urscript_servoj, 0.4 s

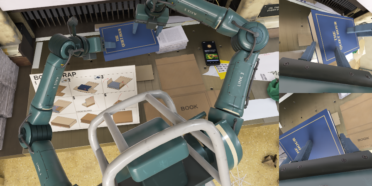R joints 131 46 -114 85 -66 85 65, 525 -261 353, 22 11 -97, -47 -86 -20, 79. L joints 79 7 -46 80 -104 81 30, 539 -96 351, 23 -70 -67, -61 -64 46, 54. Torso joints 452. Base. Camera -21 62 1038, 42 -22 -88, -49 -87 -2
servoj([2.2778, 0.8067, -1.9841, 1.4894, -1.1503, 1.4880, 1.1380]) # right
rq_move(72) # right
servoj([1.3808, 0.1171, -0.8073, 1.3907, -1.8224, 1.4183, 0.5156]) # left
rq_move(130) # left
set_torso([0.452])
set_base([0.000, 0.000, 0.0000])

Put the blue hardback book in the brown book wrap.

servoj([2.2773, 0.8049, -1.9710, 1.4962, -1.1347, 1.4609, 1.1545]) # right
rq_move(80) # right
servoj([1.3723, 0.1002, -0.8013, 1.3921, -1.7989, 1.3999, 0.4884]) # left
rq_move(136) # left
set_base([-0.007, -0.011, -0.0015])
